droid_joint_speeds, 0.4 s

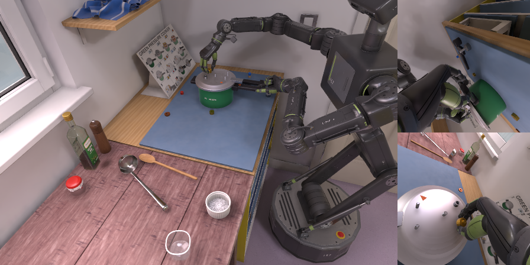R joints 90 61 -83 75 98 -59 -18, 592 -375 172, 3 0 -100, 87 49 3, 17, tips 13 30 124, 24 61 126, 7 63 126, -10 43 55, -22 42 51. L joints 58 -1 -91 113 5 -62 -31, 354 -235 115, 90 -32 -30, 40 88 26, 24, tips 15 -27 124, 24 -65 125, 6 -67 125, -10 -43 56, -22 -42 51. Torso joints 452. Base. Camera 649 896 877, 2 -74 -67, -100 4 -7

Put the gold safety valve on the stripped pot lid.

[0.20, 0.02, -0.31, 0.57, -1.26, -0.14, 2.39, 0.82, -0.008, -0.030, 0.008, 0.003, 0.014, 0.005, 0.002, 0.016, 0.006, 0.000, 0.000, 0.000, 0.000, 0.000, 0.000, -0.01, 0.00, 0.00, 0.00, -0.01, 0.00, 0.00, 0.91, 0.000, 0.000, 0.000, 0.000, 0.000, 0.000, 0.000, 0.000, 0.000, 0.000, 0.000, 0.000, 0.000, 0.000, 0.000, 0.003, 0.000, 0.000, 0.000]
